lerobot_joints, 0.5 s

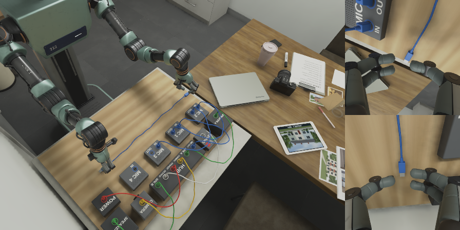R joints 54 -1 60 -8 -110 -2, 664 -260 57, 5 -12 -99, 100 0 5, 24, tips 0 -21 129, 12 20 130, -12 20 131. L joints 50 3 71 -8 -108 12, 672 300 79, 20 17 -96, -93 -28 -24, 24, tips 0 21 130, 12 -20 131, -12 -20 131. Torso joints 556. Base. Camera 1052 -356 1006, -30 44 -84, 74 66 8
{"right_j1.pos": 54.0, "right_j2.pos": -0.6, "right_j3.pos": 59.8, "right_j4.pos": -7.8, "right_j5.pos": -110.4, "right_j6.pos": -2.0, "right_grip.pos": 19, "right_thumb_x.pos": 0.0, "right_thumb_y.pos": -21.0, "right_thumb_z.pos": 129.3, "right_index_x.pos": 11.5, "right_index_y.pos": 20.4, "right_index_z.pos": 130.3, "right_middle_x.pos": -11.5, "right_middle_y.pos": 20.2, "right_middle_z.pos": 130.6, "left_j1.pos": 49.8, "left_j2.pos": 2.8, "left_j3.pos": 70.8, "left_j4.pos": -8.2, "left_j5.pos": -108.1, "left_j6.pos": 12.0, "left_grip.pos": 19, "left_thumb_x.pos": 0.0, "left_thumb_y.pos": 21.0, "left_thumb_z.pos": 129.5, "left_index_x.pos": 11.5, "left_index_y.pos": -20.0, "left_index_z.pos": 130.5, "left_middle_x.pos": -11.5, "left_middle_y.pos": -20.0, "left_middle_z.pos": 130.5, "t1.pos": 556.4, "forward.pos": 0.0, "left.pos": 0.0, "turn_left.pos": 0.0}

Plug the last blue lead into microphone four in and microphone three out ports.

{"right_j1.pos": 56.1, "right_j2.pos": -0.9, "right_j3.pos": 53.7, "right_j4.pos": -8.7, "right_j5.pos": -109.4, "right_j6.pos": -2.5, "right_grip.pos": 19, "right_thumb_x.pos": 0.0, "right_thumb_y.pos": -21.1, "right_thumb_z.pos": 129.3, "right_index_x.pos": 11.5, "right_index_y.pos": 20.5, "right_index_z.pos": 130.2, "right_middle_x.pos": -11.5, "right_middle_y.pos": 20.3, "right_middle_z.pos": 130.5, "left_j1.pos": 56.3, "left_j2.pos": 4.3, "left_j3.pos": 53.6, "left_j4.pos": -5.4, "left_j5.pos": -109.2, "left_j6.pos": -4.7, "left_grip.pos": 19, "left_thumb_x.pos": 0.0, "left_thumb_y.pos": 21.1, "left_thumb_z.pos": 129.5, "left_index_x.pos": 11.5, "left_index_y.pos": -20.1, "left_index_z.pos": 130.4, "left_middle_x.pos": -11.5, "left_middle_y.pos": -20.5, "left_middle_z.pos": 130.4, "t1.pos": 556.4, "forward.pos": -0.1, "left.pos": 0.2, "turn_left.pos": 0.0}
